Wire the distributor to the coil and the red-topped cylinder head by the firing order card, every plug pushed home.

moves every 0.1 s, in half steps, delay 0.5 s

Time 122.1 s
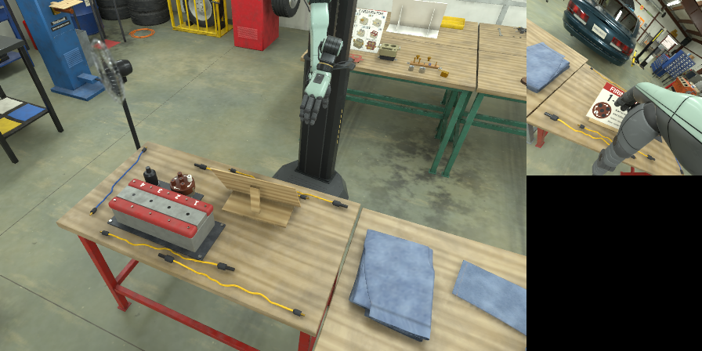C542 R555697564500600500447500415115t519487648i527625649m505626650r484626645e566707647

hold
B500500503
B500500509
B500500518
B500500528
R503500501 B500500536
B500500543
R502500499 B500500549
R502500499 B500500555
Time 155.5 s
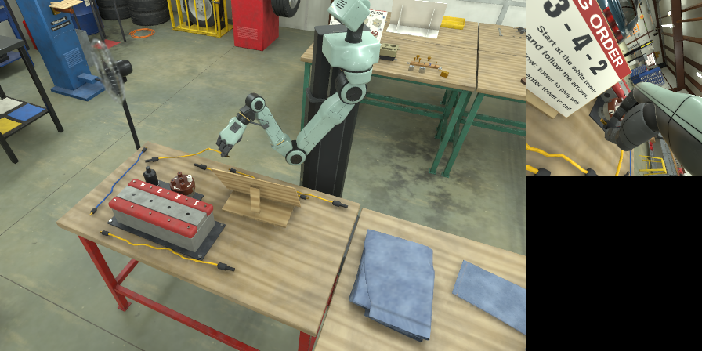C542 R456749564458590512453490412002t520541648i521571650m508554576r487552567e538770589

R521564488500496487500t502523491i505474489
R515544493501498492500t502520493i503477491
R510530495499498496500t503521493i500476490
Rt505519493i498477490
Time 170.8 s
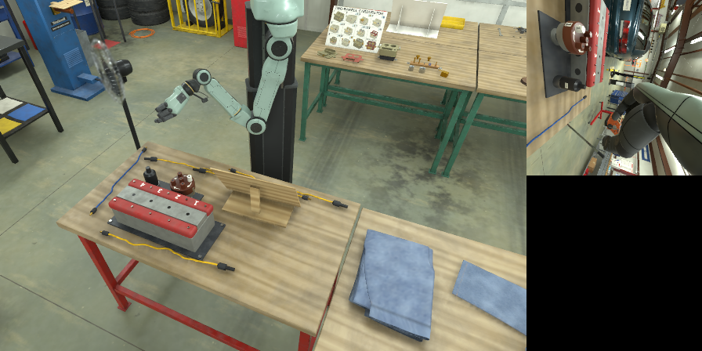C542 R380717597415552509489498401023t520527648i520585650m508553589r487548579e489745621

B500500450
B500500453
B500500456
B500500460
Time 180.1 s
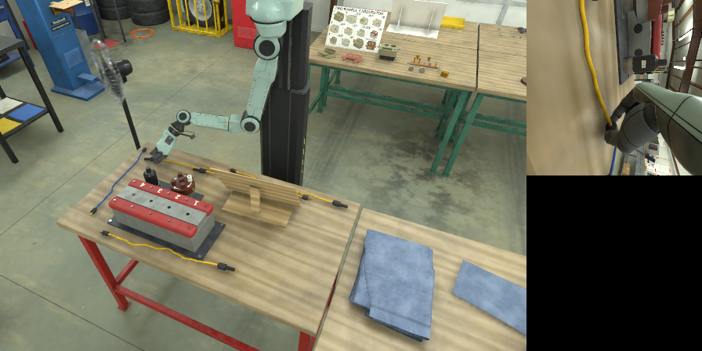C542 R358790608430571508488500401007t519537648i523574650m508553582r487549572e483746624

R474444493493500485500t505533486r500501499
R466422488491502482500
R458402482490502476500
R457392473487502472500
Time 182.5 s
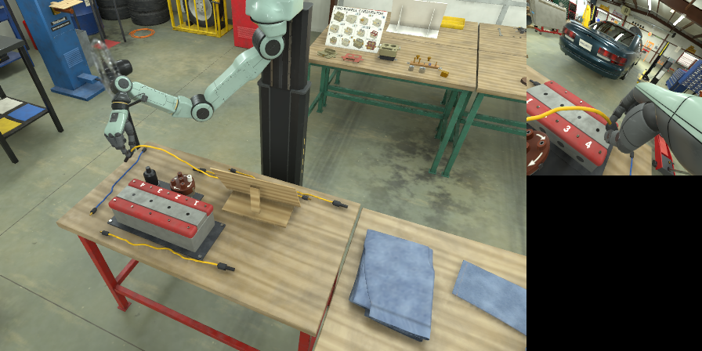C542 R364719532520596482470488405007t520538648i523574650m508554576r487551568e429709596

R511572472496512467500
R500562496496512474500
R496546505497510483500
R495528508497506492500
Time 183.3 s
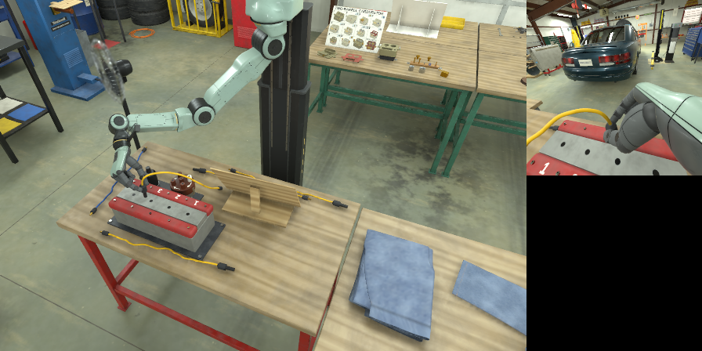C542 R379735500561573470456499410008t522537648i522574650m508554576r487551568e431706584

Rt504533486
hold
R502506503
R503512508
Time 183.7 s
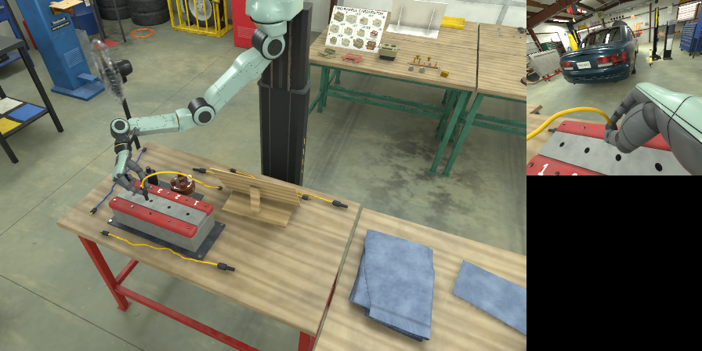C542 R379739500563571467454500411008t522537648i522574650m508554576r487551568e431706585

R503514512
R501514513
R500516512
R502516511
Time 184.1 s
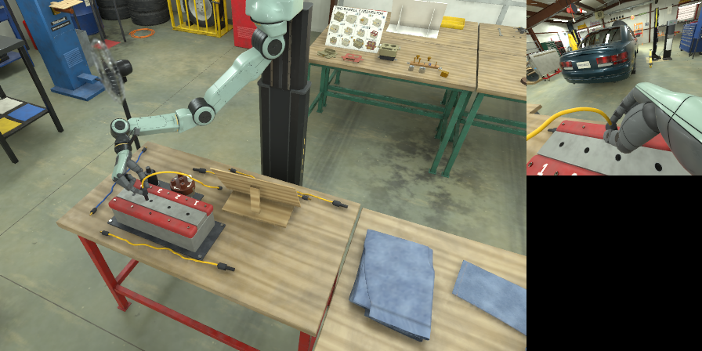C542 R379739500562571467454500411008t522537648i522574650m508554576r487551568e431706585

R503514512
R502512511
R500508507
hold
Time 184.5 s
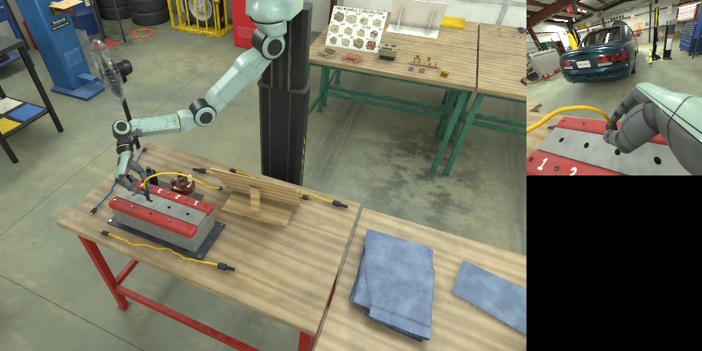C542 R379742503562571467454500411008t522537648i522574650m508554576r487551568e432708587

hold
Rt503533486
hold
hold
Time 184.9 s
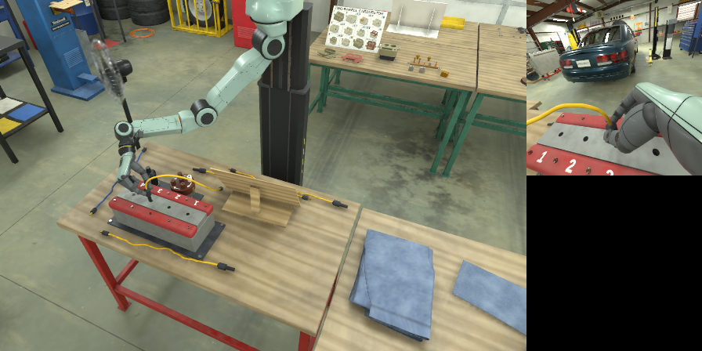C542 R380745505562571467454500411008t522537648i522574650m508554576r487551568e433710588

hold
hold
R503500501
R504500502
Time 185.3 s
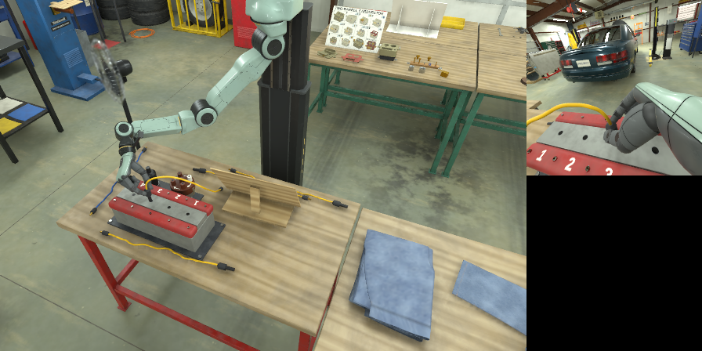C542 R379746505562571467454500411008t521537648i522574650m508554576r487551568e433710588

R504504502
R503506501
R500508500
R500508500
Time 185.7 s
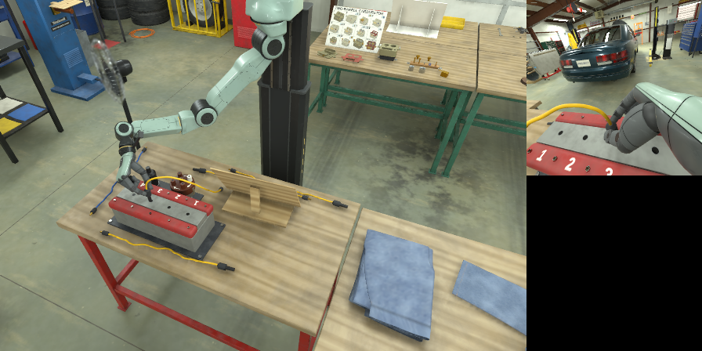C542 R379746505562571467454500411007t521538648i522574650m508554576r487551568e433710588

hold
hold
hold
hold
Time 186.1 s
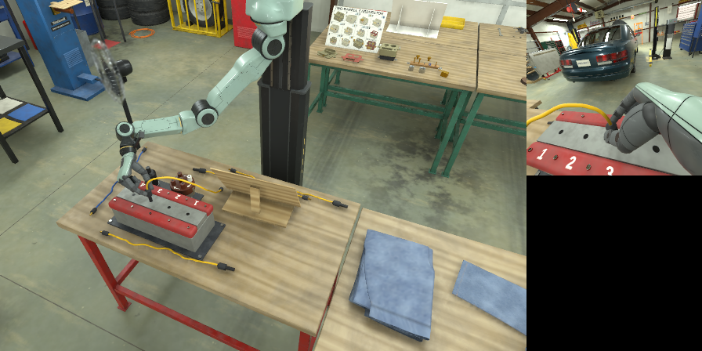C542 R380746506562571467454500411007t521538648i522574650m508554576r487551568e433711589

hold
R498502501500500496500
R497506502497500492500
R497512502
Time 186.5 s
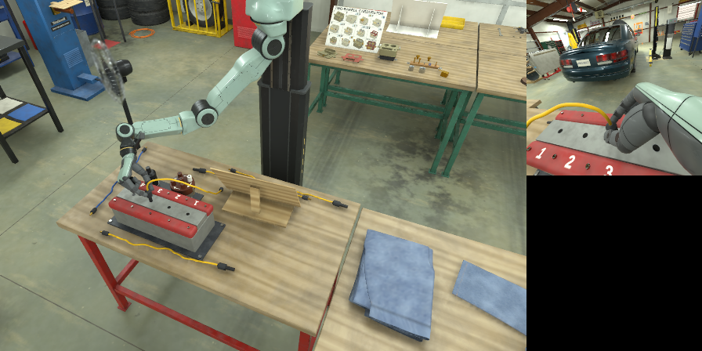C542 R380747506562571467454500411007t521538648i522574650m508554576r487551568e433711589

R500514500497500499500
R501516502495500503500
R501518502493500504500
R503520501492500505500
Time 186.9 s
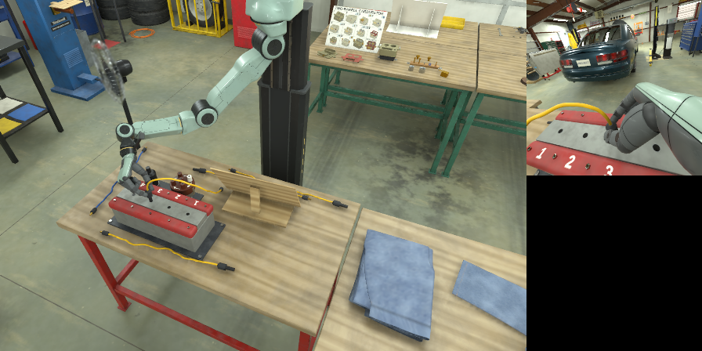C542 R380748506563570467454500411007t521538648i522574650m508554576r487551568e433710589

R501522502492502505500
R501524502493502504500
R503528501494500501500t500533486
R504532500
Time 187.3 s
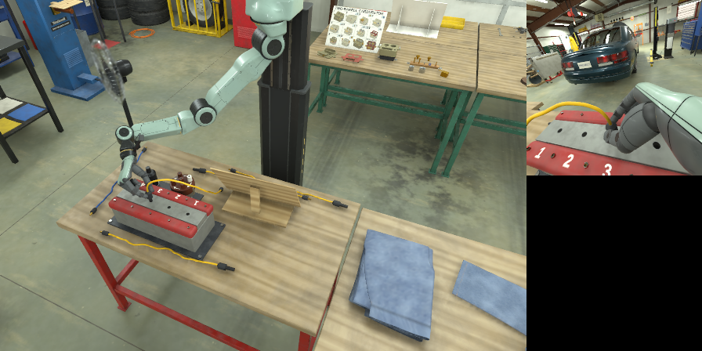C542 R379750506564568465454498411007t521538648i522574650m508554576r487551568e432710589

R502532499
R502532499t498532487
R504530500
R504528500t499533487
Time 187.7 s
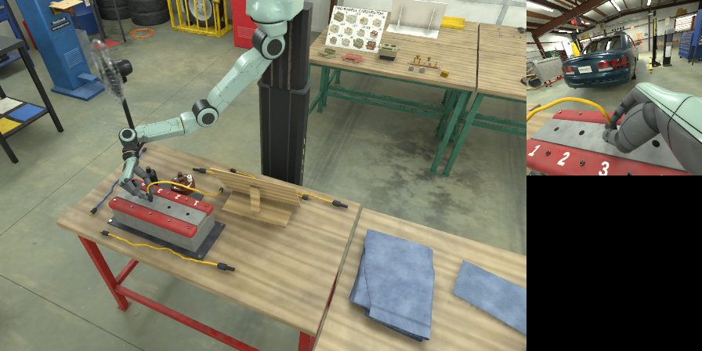C542 R379752506561568460453490412007t524538648i522574650m508554576r487551568e434712590

R503526498503500501500
hold
hold
R503512498510500496500
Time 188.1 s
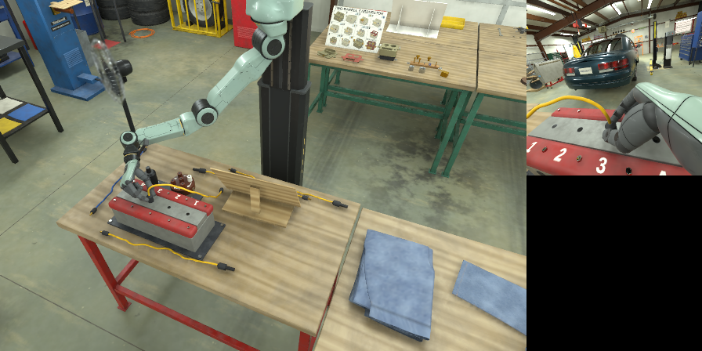C542 R379756506562567459454489412007t525538648i522574650m508554576r487551568e433711591

R502500496516500492500
R501496494515500493500
R501494497511500495500
Rt502535486
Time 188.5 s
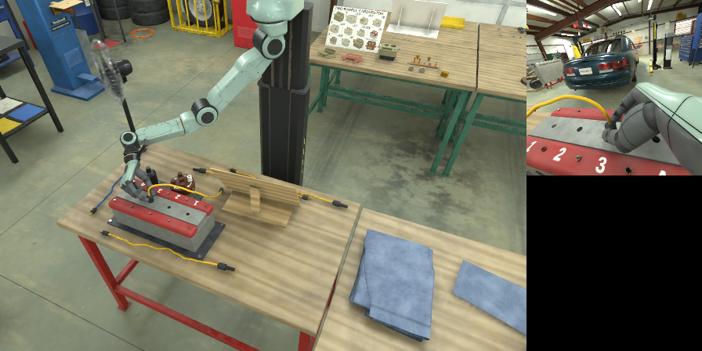C542 R379756506561568459454488412007t525538648i522574650m508554576r487551568e433711590

R502496499
hold
hold
Rt505534486
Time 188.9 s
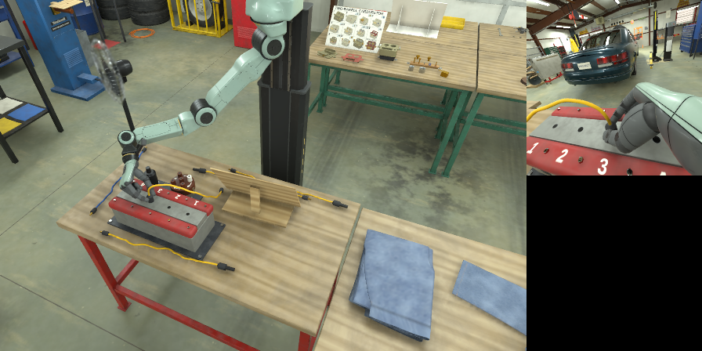C542 R379755506564568464454497411008t523537648i522573649m508554576r487551568e432710589

R500498500t503523492i504478492
R500500500t501506499i501495499
Rt499500500i499500500
Rt499500500i499501500
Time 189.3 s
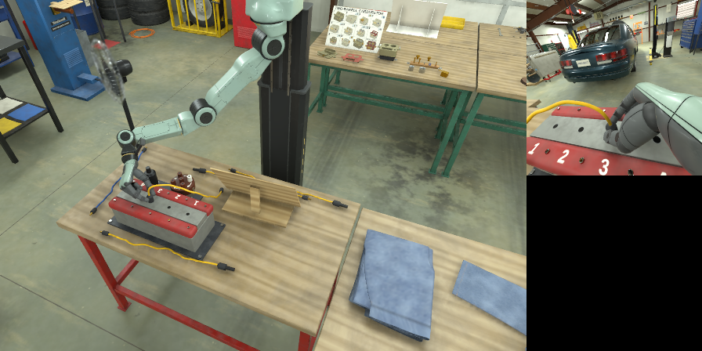C542 R380755506564569466453500412008t521537648i521574649m508554576r487551568e432709589

R501500502t500500499
R495494503t500500499i500501499
R490486506t500497499i500503499
R485474510t500492500i499508500m500498504r500498504
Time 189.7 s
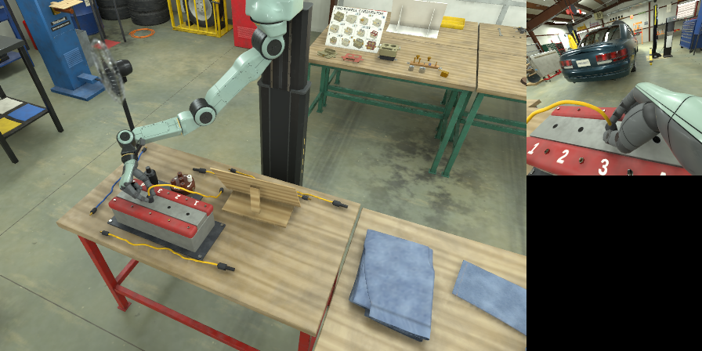C542 R379755506564569466453500412010t522536649i522574650m508554576r487551568e432709589

R483472511t499491501i498509501m500499504r500497507
R488482507t499495501m500498509r500497508
Rm500500507r500499507
Rm500500506r500500505
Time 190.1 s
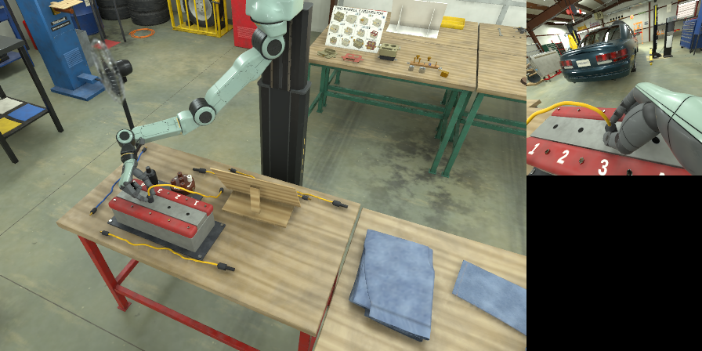C542 R379754506564569466454500411012t521534648i521576649m508554576r487551568e431709589

Rm500501504
R500498500
R500490500m500500503r500500501e499488498
R502478499m500500502e499474498
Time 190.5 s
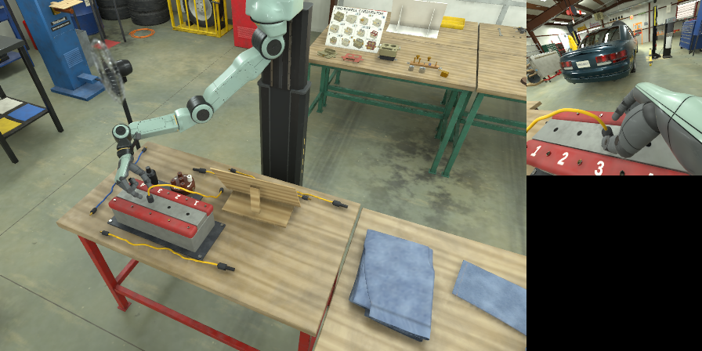C542 R376749508564569466453500411024t520526649i519586650m508552583r487548575e429706589

R502464499e499462498
R502454499e500458500
R500444500e500458500
R500450500e500460500
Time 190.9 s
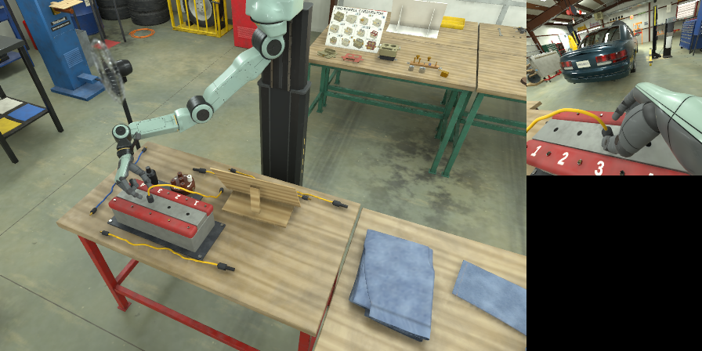C542 R376749508564569466454500411024t520526649i519586650m508552588r487548579e429706589

R500458500e500460500
R503462501e500460500
R503460501e500456500
R500456500e497454499
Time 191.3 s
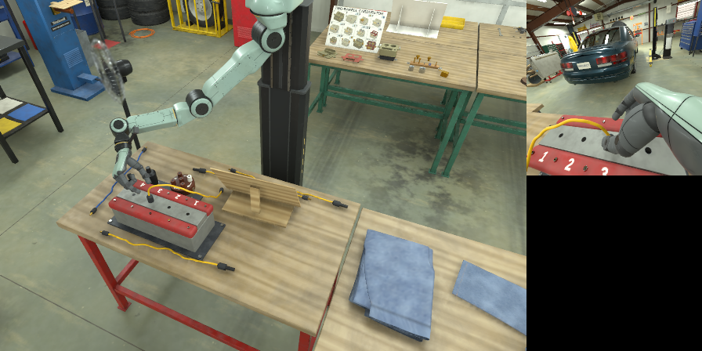C542 R376740508564569466454500411024t520526649i519586650m508552589r487548580e429699589

R500456500e497454499
R500456500e500456500
R500464500e500456500
R500474500e497460499
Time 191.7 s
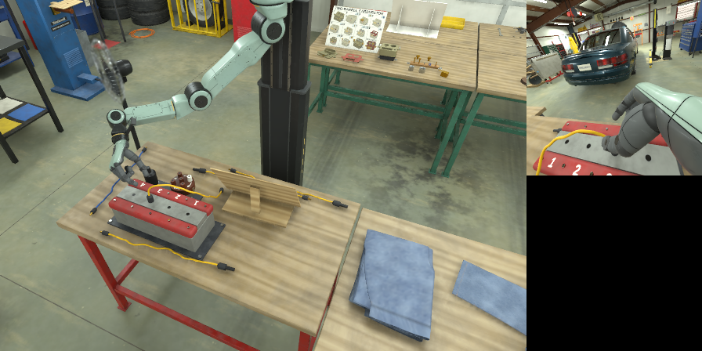C542 R376730508564569466454500411024t520526649i519586650m508552589r487548580e429690589

hold
hold
hold
hold
